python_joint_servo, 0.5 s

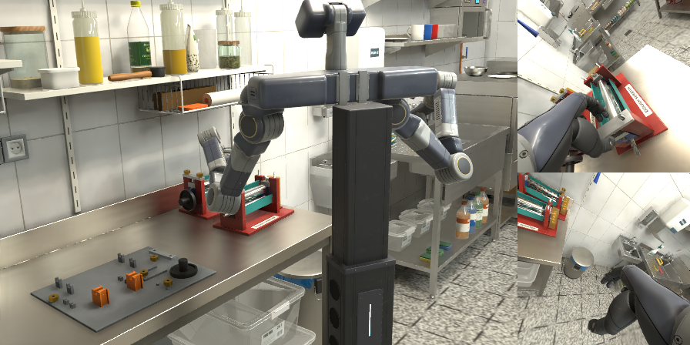R joints 99 52 -31 115 74 -115 -14, 282 -462 361, 0 0 -100, 100 1 0, 70, tips 15 4 124, 24 89 126, 6 89 125, -10 41 65, -22 39 59. L joints 27 36 -29 84 44 -85 -46, 555 162 184, 8 3 -100, -57 82 -2, 37, tips 15 -21 125, 23 -73 126, 6 -73 126, -10 -40 62, -22 -40 57. Torso joints 785. Base. Camera -1357 740 768, 91 -33 -26, -35 -94 -3
right.servo_j([1.727, 0.907, -0.543, 2.006, 1.283, -2.014, -0.243])
right.gripper.move(0.070)
right.move_thumb(0.015, 0.004, 0.124)
right.move_index(0.024, 0.089, 0.126)
right.move_middle(0.006, 0.089, 0.125)
right.move_ring(-0.010, 0.041, 0.065)
right.move_little(-0.022, 0.039, 0.059)
left.servo_j([0.465, 0.628, -0.514, 1.459, 0.761, -1.484, -0.805])
left.gripper.move(0.037)
left.move_thumb(0.015, -0.021, 0.125)
left.move_index(0.023, -0.073, 0.126)
left.move_middle(0.006, -0.073, 0.126)
left.move_ring(-0.010, -0.040, 0.062)
left.move_little(-0.022, -0.040, 0.057)
torso.move(0.785)
base.move(0.000, 0.000, 0.000)

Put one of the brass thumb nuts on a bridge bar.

right.servo_j([1.726, 0.909, -0.542, 2.005, 1.285, -2.015, -0.242])
right.move_little(-0.021, 0.039, 0.059)
left.servo_j([0.595, 0.588, -0.464, 1.666, 0.704, -1.618, -0.657])
left.gripper.move(0.036)
left.move_index(0.023, -0.072, 0.126)
left.move_ring(-0.010, -0.040, 0.066)
left.move_little(-0.021, -0.040, 0.059)
